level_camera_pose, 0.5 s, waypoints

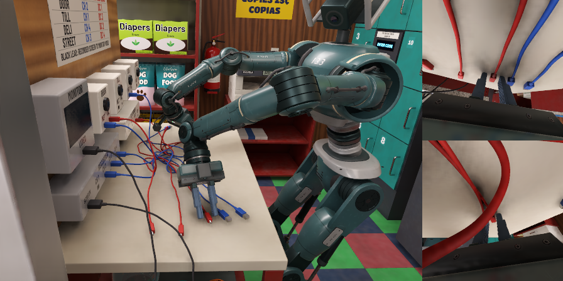R -66 436 1096, 41 82 41, -70 0 71, 18. L 8 441 602, 21 75 -63, 95 0 32, 26. Base. Camera 456, 1 38 92, 100 -4 0
R483609524541582541430500571018 L502610400521575437595500532026 B500500500

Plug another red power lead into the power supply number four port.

R483609524541581541430500571000 L502611400522575438595499532000
